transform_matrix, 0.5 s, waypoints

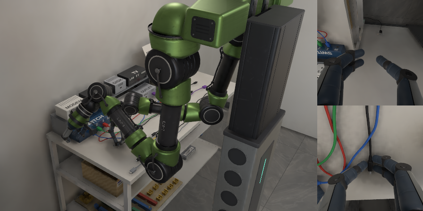R 494 17 798, 0 8 -100, -100 -4 0, 9, tips 0 -14 146, 12 12 146, -12 13 146. L 492 276 971, 43 -1 -90, 1 100 0, 24, tips 0 21 145, 12 -20 147, -12 -20 147. Base. Camera -386 951 1764, 49 -70 -51, -81 -59 3
right matrix: 0.041 -0.999 -0.003 0.494 -0.996 -0.041 0.076 0.017 -0.076 -0.001 -0.997 0.798; gripper: 0.009; thumb: 0.000 -0.014 0.146; index: 0.012 0.012 0.146; middle: -0.012 0.013 0.146
left matrix: -0.903 0.010 0.428 0.492 0.007 1.000 -0.007 0.276 -0.429 -0.003 -0.904 0.971; gripper: 0.024; thumb: 0.000 0.021 0.145; index: 0.012 -0.020 0.147; middle: -0.012 -0.020 0.147
base: 0.000 0.000 0.000

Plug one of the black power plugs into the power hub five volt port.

right matrix: 0.033 -0.999 -0.003 0.494 -0.997 -0.033 0.075 0.018 -0.075 0.001 -0.997 0.802; gripper: 0.000; thumb: 0.000 0.007 0.135; index: 0.012 -0.001 0.140; middle: -0.012 -0.004 0.140
left matrix: -0.904 0.010 0.428 0.493 0.008 1.000 -0.006 0.276 -0.428 -0.002 -0.904 0.971
